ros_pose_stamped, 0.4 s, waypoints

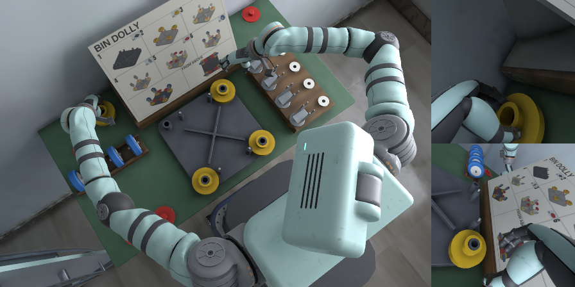R 507 -152 130, 1 -2 -100, 65 76 -1, 48, tips 13 10 105, 20 71 105, 5 72 105. L 677 289 46, 0 0 -100, -92 38 0, 35, tips 13 -14 104, 20 -61 105, 5 -62 106. Base. Camera 125 196 1089, 22 -15 -96, -57 -82 0
right_pose: {position: {x: 0.5071, y: -0.1519, z: 0.1296}, orientation: {x: 0.349, y: 0.937, z: -0.007, w: 0.010}}
right_gripper: {position: 0.0484}
right_thumb: {thumb_x: 0.0130, thumb_y: 0.0104, thumb_z: 0.1047}
right_index: {index_x: 0.0197, index_y: 0.0713, index_z: 0.1052}
right_middle: {middle_x: 0.0052, middle_y: 0.0716, middle_z: 0.1048}
left_pose: {position: {x: 0.6768, y: 0.2890, z: 0.0461}, orientation: {x: 0.555, y: -0.832, z: 0.002, w: 0.001}}
left_gripper: {position: 0.0347}
left_thumb: {thumb_x: 0.0128, thumb_y: -0.0145, thumb_z: 0.1045}
left_index: {index_x: 0.0199, index_y: -0.0615, index_z: 0.1055}
left_middle: {middle_x: 0.0049, middle_y: -0.0620, middle_z: 0.1055}
base: {forward: 0.0000, left: 0.0000, turn_left: 0.000}

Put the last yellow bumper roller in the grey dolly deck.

right_pose: {position: {x: 0.5087, y: -0.2470, z: 0.1490}, orientation: {x: 0.282, y: 0.959, z: -0.003, w: 0.003}}
right_gripper: {position: 0.0536}
right_thumb: {thumb_x: 0.0124, thumb_y: 0.0069, thumb_z: 0.1045}
right_index: {index_x: 0.0203, index_y: 0.0729, index_z: 0.1052}
right_middle: {middle_x: 0.0052, middle_y: 0.0720, middle_z: 0.1051}
left_pose: {position: {x: 0.6272, y: 0.2972, z: 0.1121}, orientation: {x: 0.531, y: -0.847, z: 0.001, w: -0.002}}
left_gripper: {position: 0.0195}
left_thumb: {thumb_x: 0.0147, thumb_y: -0.0385, thumb_z: 0.0985}
left_index: {index_x: 0.0182, index_y: -0.0494, index_z: 0.1025}
left_middle: {middle_x: 0.0049, middle_y: -0.0489, middle_z: 0.1015}
